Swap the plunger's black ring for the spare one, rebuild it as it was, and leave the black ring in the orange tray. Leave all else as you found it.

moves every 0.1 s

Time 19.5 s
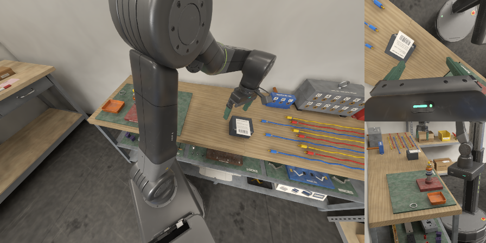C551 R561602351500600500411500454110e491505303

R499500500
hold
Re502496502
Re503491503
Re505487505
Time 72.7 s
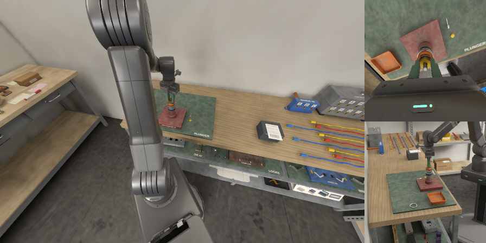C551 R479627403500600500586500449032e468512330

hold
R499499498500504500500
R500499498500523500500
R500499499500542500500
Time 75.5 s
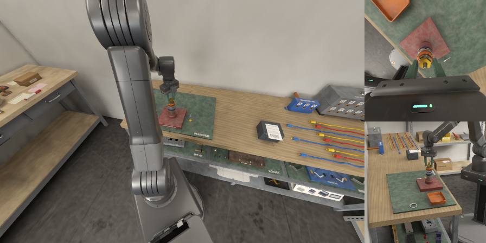C551 R479627403500600500570500571038e468512330

R500499499500531500500
hold
hold
R500499499500500500475
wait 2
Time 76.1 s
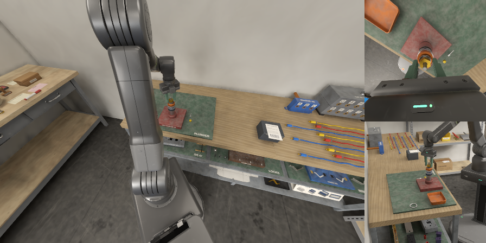C551 R479627403500600500587501549038e468512330

hold
hold
hold
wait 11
R500500499501477500500
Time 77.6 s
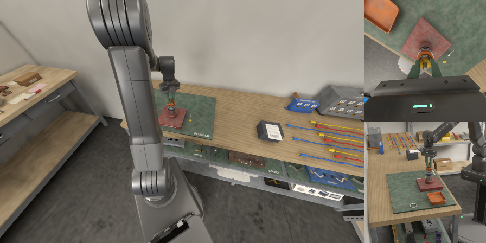C551 R479627403500600499587501549026e468512330

R500500499501453500500
R500500499500446500500
R500500499500446500500
R500500499501445500500
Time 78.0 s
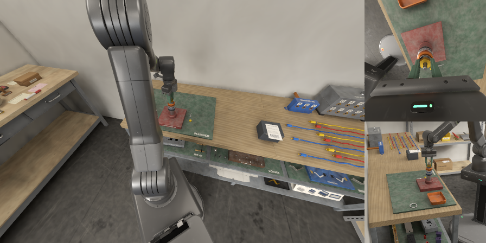C551 R479627403500600499529501596026e468512330

R500500499501445500500
R500500499500445500500
R500500499500445500500
R500500500500445500500
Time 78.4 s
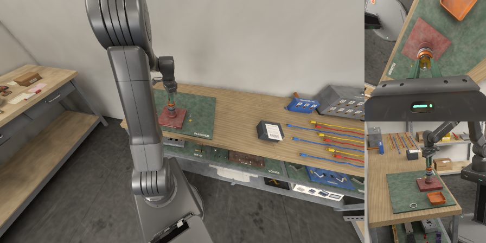C551 R479627403500600500448500586026e468512330

R500500500500445500500
R500500500500445501500
R500500500500445501500
R500500500500446500500
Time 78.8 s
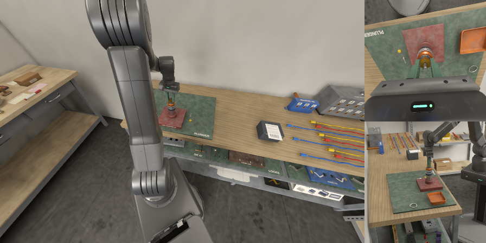C551 R479627403500600500402500519026e468512330

R500500500500446500500
R499500500500445500500
R499500500500445500500
R499500500500445501500
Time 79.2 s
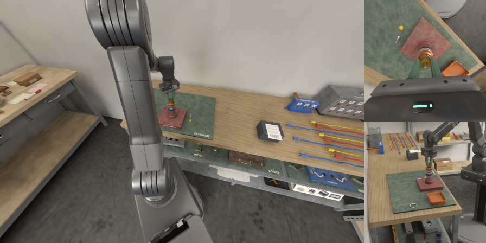C551 R479627403500600500420500440026e468512330

R499500500500445500500
R499500500500445500500
R499500500500445500500
R499500500500445500500
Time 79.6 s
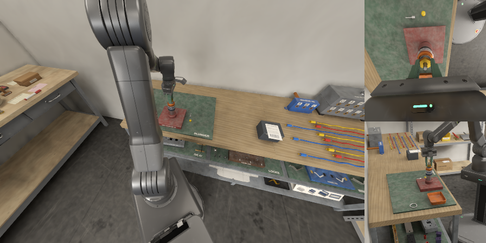C551 R479627403500600500490500400026e468512330

R499500499500445500500
R499500499500446500500
R499500499500446500500
R499500499500445500500
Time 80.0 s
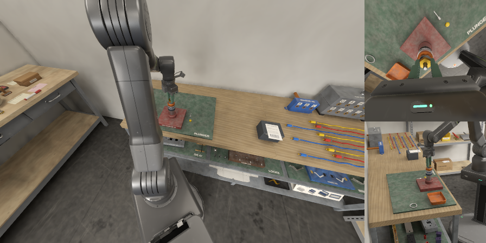C551 R479627403500600500567500426026e468512330

R499500499500449500512
R499500499500468500500
hold
R499500499500498500500
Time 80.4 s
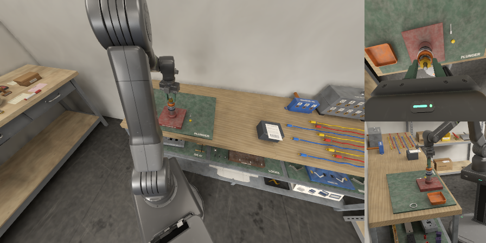C551 R479627403500600500594500466038e468512330

R500499499500503500500
R500499498500521500500
R500499498500541500500
R500499499500549500500
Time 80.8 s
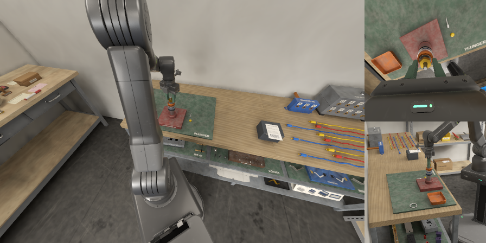C551 R479627403500600500585500447038e468512330

R500499499500550500500
R499499499500550500500
R499499499500550500500
R500499499500550500500
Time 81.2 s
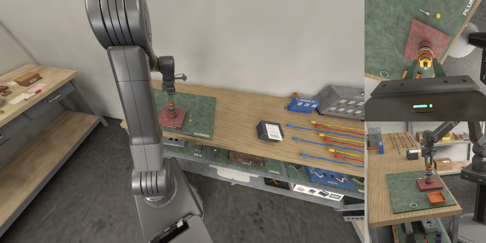C551 R479627403500600500524500403038e468512330

R500499499500550500500
R500500499500550500500
R500500499500550500500
R500499499500550500500
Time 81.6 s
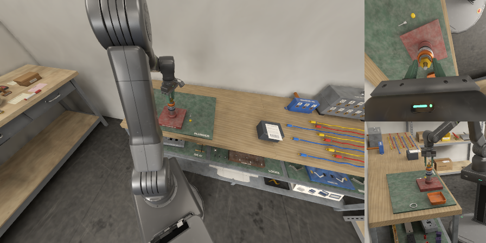C551 R479627403500600500451500413038e468512330

R500499498500549500500
R499499498500549500500
R499499499500550500500
R500499499500550500500
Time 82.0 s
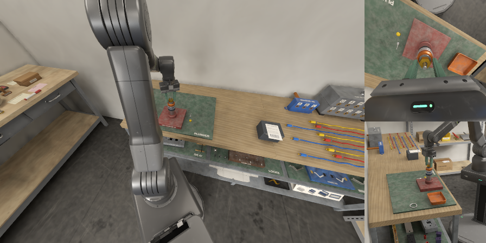C551 R479627403500600500402500480038e468512330

R500500499500550500500
R500500499500550500500
R500499499500550500500
R500499499500550500500
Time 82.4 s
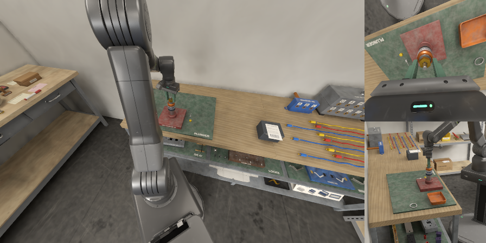C551 R479627403500600500415500553038e468512330

R500499499500550500500
R500499499500550500500
R499499498500546500500
R499500498500529500500
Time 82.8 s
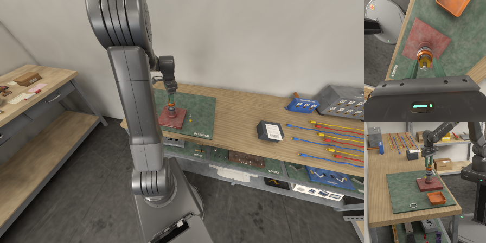C551 R479627403500600500466500594038e468512330

hold
R500499499
R500499499501500500475
hold
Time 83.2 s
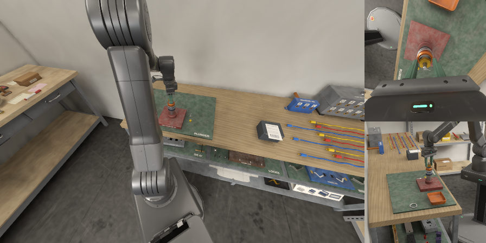C551 R479627403500600500482500598038e468512330

R500499499500500500500
hold
hold
hold
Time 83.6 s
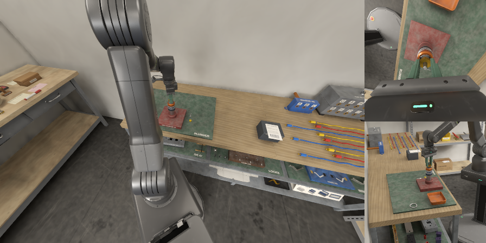C551 R479627403500600500482500598026e468512330

hold
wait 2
R499499499500477500500
R499499499500454500500
R499499499500447500500
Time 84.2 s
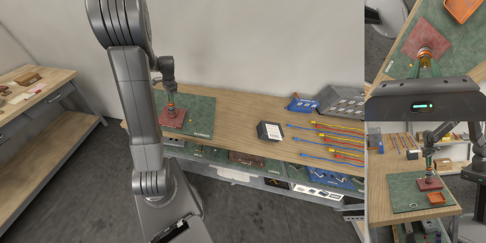C551 R479627403500600500450500587026e468512330

R500499499500447500500
R500498499500447500500
R500498499500446500500
R499498499500446500500
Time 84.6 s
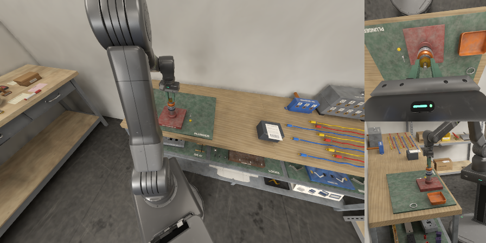C551 R479627403500600500401500513026e468512330

R499498499500447500500
R499498499500446500500
R500497499500446500500
R500497499500447500500
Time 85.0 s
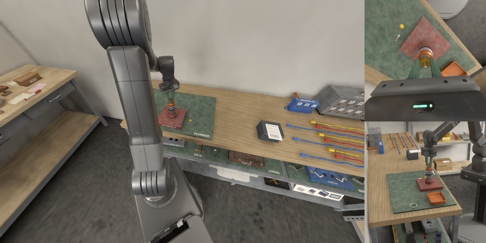C551 R479627403500600500422500437026e468512329

R500497499500447500500
R499497499500446500500
R499497499500446500500
R500499499500446500500
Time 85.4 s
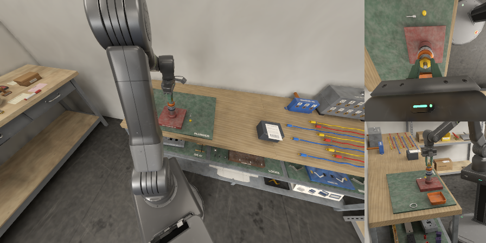C551 R479626403500600500483500402026e468512329

R500499499500450500500
R500499499500469500500
hold
hold
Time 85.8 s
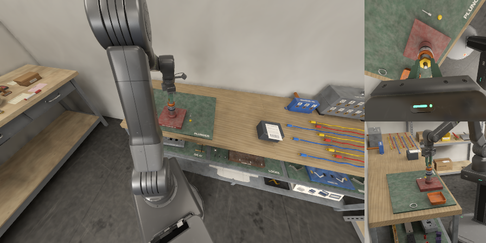C551 R479626403500600500530500405026e468512329

hold
R500499498500500500500
hold
R499493499
R499482499
R501471498500500500506
